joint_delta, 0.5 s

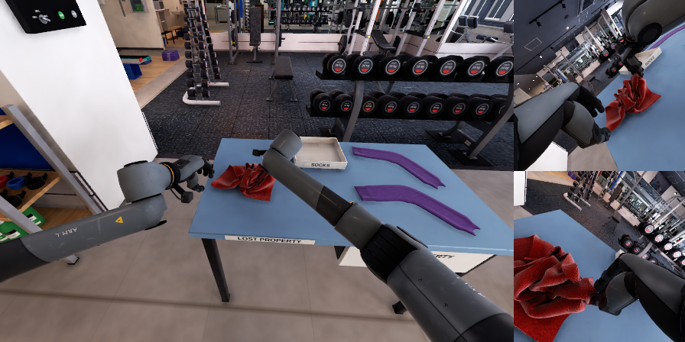R joints 56 14 -46 64 19 -68 53, 735 -8 893, 4 2 -100, 100 -2 4, 0, tips 16 32 123, 24 49 124, 6 47 124, -13 48 121. L joints 15 78 -33 132 22 -44 61, 561 214 974, 34 -9 -94, -91 23 -35, 31, tips 17 -25 123, 26 -71 124, 6 -73 124, -15 -74 121. Torso joints 640. Base. Camera 134 9 1403, 75 8 -66, 10 -99 0

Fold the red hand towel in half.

R517546542668497455469501t506537483i498478489m500490495r500501500 L500500500500499500500504t500504500i500499500m500500500r500500500 B500500500
